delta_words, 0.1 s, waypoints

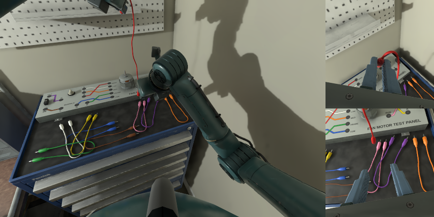R -47 305 405, -30 77 57, 88 0 47, 40. L -124 63 502, 11 48 87, 89 34 -30, 11. Base. Head 0 43. Camera 1427, 0 68 73, 100 0 0

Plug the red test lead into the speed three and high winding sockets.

R right 1 L right 0 tipleft 1 close 11 B500500500 E497499
